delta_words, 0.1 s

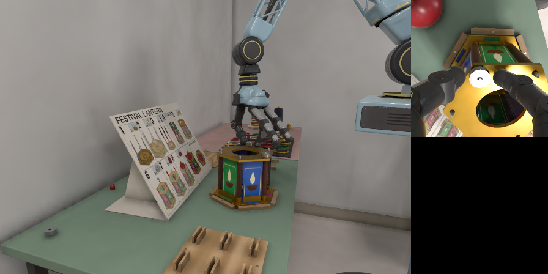R 147 196 851, 6 100 -6, 63 -8 -77, 32, tips 0 -29 176, 30 124 157, 0 27 178, -30 125 157. Camera 357, 0 21 98, 100 0 0

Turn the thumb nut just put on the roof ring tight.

R down 1 tipaway 0 close 3t500502500i500500500m500497500r500500500
